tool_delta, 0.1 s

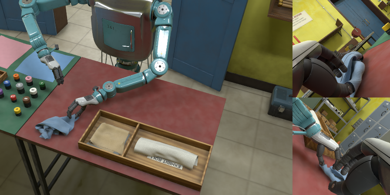R -374 1142 1239, 24 91 -35, 52 -42 -74, 25, tips 15 27 124, 21 67 125, 4 67 125. L -290 1232 1090, -53 74 -41, 58 67 46, 26, tips 15 -26 125, 21 -68 126, 4 -68 126. Base. Camera 2025, 4 70 71, 100 -6 0

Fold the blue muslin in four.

R500500500500500500499t500501500i500499500m500499500 L502496504500500500501t500500500i500501500m500500499 B500500500
